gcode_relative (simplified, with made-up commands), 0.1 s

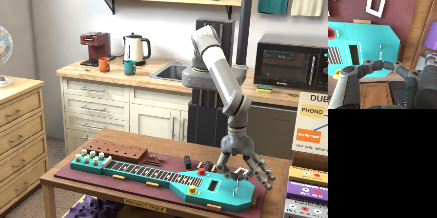R 723 297 88, 0 10 -100, 0 100 10, 0, tips 0 -9 158, 30 117 164, 0 10 160, -30 111 168. Base. Camera 1970 448 809, -88 -31 -35, -34 94 2

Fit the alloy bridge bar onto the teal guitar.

G91 G1 X-0.3 Y-0.8 Z0.3
